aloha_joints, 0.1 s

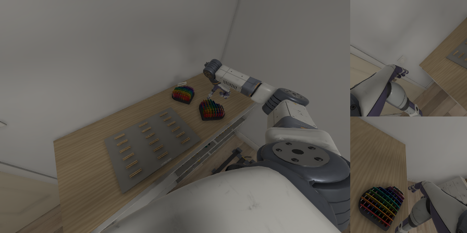R joints 54 62 -54 85 46 -109 118, 515 -533 189, 1 8 -100, -28 -96 -8, 96, tips 15 -12 123, 24 106 124, 6 106 125, -10 40 66, -22 39 60. L joints -51 79 97 111 93 -99 10, 357 513 489, 0 0 -100, -100 0 0, 96, tips 15 12 123, 21 -106 124, 4 -106 125, -13 -107 122, -28 -104 102. Torso joints 830. Base. Head -26 50. Camera 119 -34 687, 57 -28 -77, -44 -90 0
[-0.886, 1.377, 1.700, 1.933, 1.624, -1.730, 0.172, 1.00, 0.015, 0.012, 0.123, 0.021, -0.106, 0.124, 0.004, -0.106, 0.125, -0.013, -0.107, 0.122, -0.028, -0.104, 0.102, 0.939, 1.089, -0.941, 1.480, 0.799, -1.900, 2.058, 1.00, 0.015, -0.012, 0.123, 0.024, 0.106, 0.124, 0.006, 0.106, 0.125, -0.010, 0.040, 0.066, -0.022, 0.039, 0.060, 0.830, 0.000, 0.000, 0.000, -0.460, 0.879]

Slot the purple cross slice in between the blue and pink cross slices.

done
